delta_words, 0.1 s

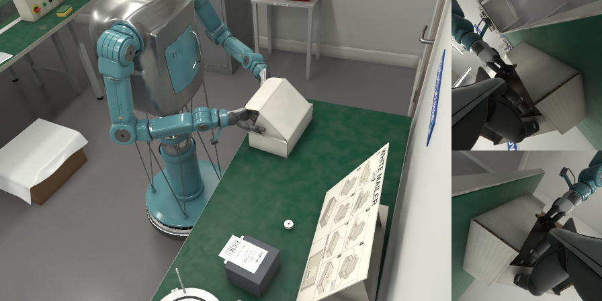R 37 978 1121, 85 17 -49, 50 0 86, 0, tips 14 29 123, 21 41 122, 4 44 123. L 132 980 1290, 87 17 -46, 47 0 88, 0, tips 15 -32 124, 20 -45 124, 4 -46 124. Base. Camera 1880, -7 69 72, 99 10 0

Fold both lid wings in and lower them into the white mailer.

R right 1 down 2 tipaway 0t504511497i499497498m500500500 L right 1 up 1 tipaway 0t501497499i500502499m500501500 B500500500
